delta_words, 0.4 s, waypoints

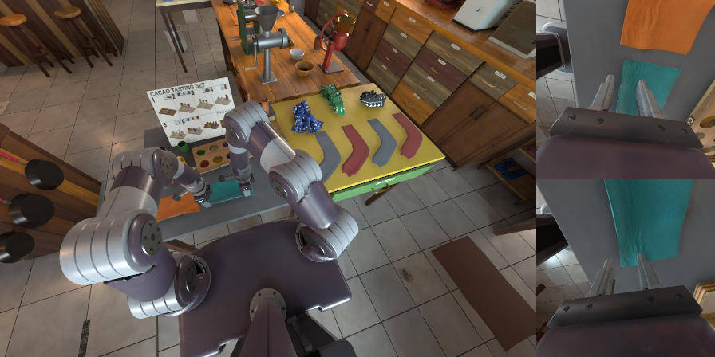R -107 789 379, -1 100 0, -30 -1 95, 40. L -287 789 323, 0 100 0, -29 0 96, 40. Base. Camera 845, 0 87 49, 100 0 0

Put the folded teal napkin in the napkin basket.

R right 1 down 41 near 6 close 6 L right 2 down 40 near 1 tipaway 0 close 6 B500500500
